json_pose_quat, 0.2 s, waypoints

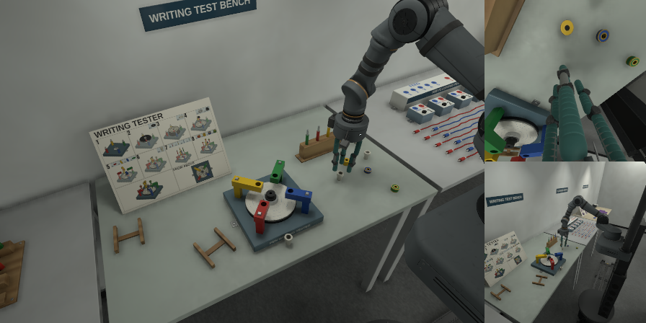R 538 -43 71, -1 0 -100, -15 -99 0, 39. Base. Camera -19 559 786, 70 -28 -66, -43 -90 -7
{"arm": {"position": [0.538, -0.043, 0.071], "rotation": [0.001, -0.997, 0.073, 0.003], "gripper": 0.039}, "base": [0.000, 0.000, 0.000]}

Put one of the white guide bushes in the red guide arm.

{"arm": {"position": [0.538, -0.043, 0.054]}}
